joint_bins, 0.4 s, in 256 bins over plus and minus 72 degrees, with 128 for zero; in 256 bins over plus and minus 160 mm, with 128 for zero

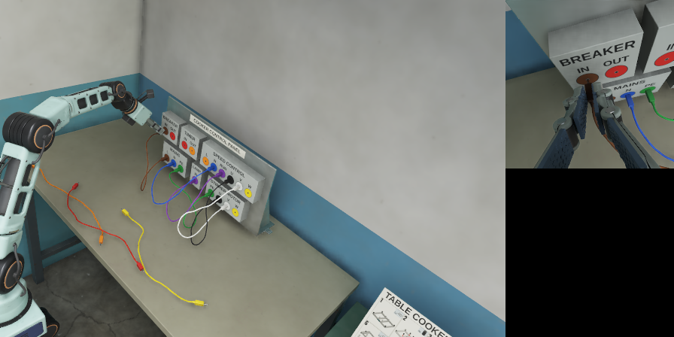R joints -34 28 -12 71 -19 41 35, 719 243 208, 71 0 -71, 0 -100 0, 10. Torso joints 149. Base. Camera -176 -845 1072, 68 47 -57, 66 -72 20

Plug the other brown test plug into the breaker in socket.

128 129 128 127 128 127 128 0 128 128 128 128
